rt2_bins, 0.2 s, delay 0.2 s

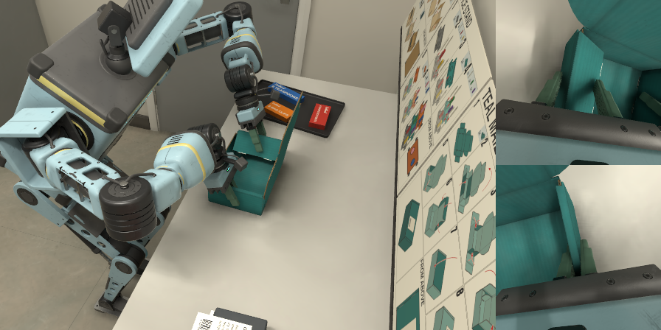R 499 -110 34, 43 -2 -90, -6 -100 0, 8. L 516 107 62, 45 -29 -85, -6 -95 29, 52. Base. Camera 702 -868 893, -17 71 -68, 96 26 4

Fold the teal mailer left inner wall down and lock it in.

0 128 128 128 128 128 128 243 127 128 135 114 131 128 148 128 128 128
